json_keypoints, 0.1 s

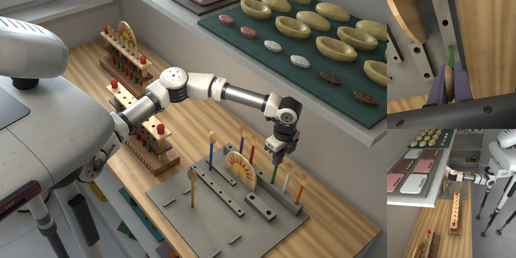R 731 -364 174, 0 0 -100, 98 -20 0, 9. Base. Camera -81 -675 1101, 55 47 -69, 65 -76 0
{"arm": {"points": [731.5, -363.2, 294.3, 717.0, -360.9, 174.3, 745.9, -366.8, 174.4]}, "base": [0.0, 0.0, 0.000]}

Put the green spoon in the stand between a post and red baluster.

{"arm": {"points": [731.4, -363.2, 321.3, 721.5, -361.8, 201.3, 741.5, -365.9, 201.4]}, "base": [-0.1, 0.0, 0.000]}
